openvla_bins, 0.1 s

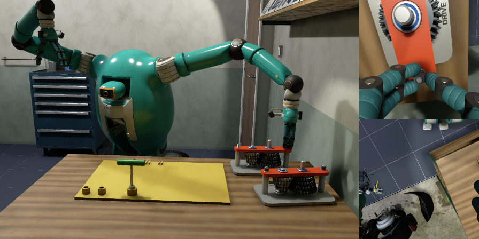R -563 -249 1406, -1 97 24, 90 11 -43, 126, tips 0 -75 146, 12 74 147, -12 74 147. L 423 96 1262, -1 97 24, 26 -23 94, 4, tips 0 15 145, 12 -6 147, -12 -7 146. Base. Camera 507, 1 -97 -24

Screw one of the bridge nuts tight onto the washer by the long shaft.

128 128 128 128 128 128 255 128 128 128 128 128 128 128 128 128 128 128 128 128 172 138 0 128 127 128 128 129 128 128 128 128 128 128 128
